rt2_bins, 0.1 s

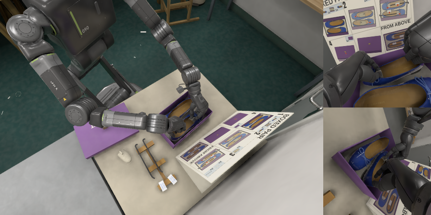R 602 -107 64, 35 -16 -92, 3 99 -16, 2, tips 14 33 125, 16 56 125, 6 43 75, -10 40 66, -21 39 59. L 632 20 47, 5 -40 -91, -99 11 -10, 0, tips 15 -38 125, 16 -54 126, 6 -45 62, -10 -43 56, -22 -42 51. Base. Camera 688 -354 902, -24 35 -91, 81 59 1

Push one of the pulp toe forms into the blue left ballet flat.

0 128 128 135 128 128 128 243 128 129 129 128 128 128 128 128 128 128 128 128 128 128 128 128 128 128 128 128 128 255 128 128 128 128 128 128 128 128 128 128 128 128 128 128 128 128 128 128
